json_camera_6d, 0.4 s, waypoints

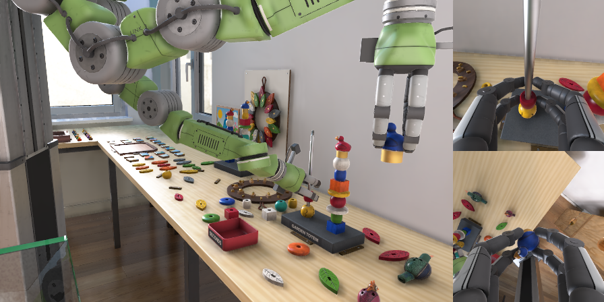R 230 -16 465, -1 98 22, -42 20 -89, 17, tips 19 -15 144, 18 18 145, -18 13 144, -18 -17 145. L 242 112 977, 71 39 59, 56 18 -80, 6, tips 18 13 143, 18 -9 143, -18 -20 146, -18 19 146. Base. Camera 1191, 1 -98 -22
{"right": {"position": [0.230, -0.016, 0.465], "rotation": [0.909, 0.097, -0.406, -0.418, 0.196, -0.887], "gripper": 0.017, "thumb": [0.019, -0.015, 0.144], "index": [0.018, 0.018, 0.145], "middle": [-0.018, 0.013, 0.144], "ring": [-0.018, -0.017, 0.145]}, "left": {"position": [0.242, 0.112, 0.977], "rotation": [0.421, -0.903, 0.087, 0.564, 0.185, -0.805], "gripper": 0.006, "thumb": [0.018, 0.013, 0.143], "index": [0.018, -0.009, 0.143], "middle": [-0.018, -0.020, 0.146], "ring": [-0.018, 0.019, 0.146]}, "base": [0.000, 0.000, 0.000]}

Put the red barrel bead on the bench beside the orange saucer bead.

{"right": {"position": [0.230, -0.017, 0.465], "rotation": [0.909, 0.097, -0.406, -0.418, 0.196, -0.887], "gripper": 0.003, "thumb": [0.019, -0.009, 0.142], "index": [0.017, 0.000, 0.138], "middle": [-0.019, 0.008, 0.142], "ring": [-0.019, -0.003, 0.139]}, "left": {"position": [0.244, -0.025, 0.947], "rotation": [0.420, -0.903, 0.088, 0.565, 0.185, -0.804], "gripper": 0.006, "thumb": [0.018, 0.013, 0.143], "index": [0.018, -0.008, 0.142], "middle": [-0.018, -0.007, 0.142], "ring": [-0.018, 0.007, 0.142]}, "base": [0.000, 0.000, 0.000]}
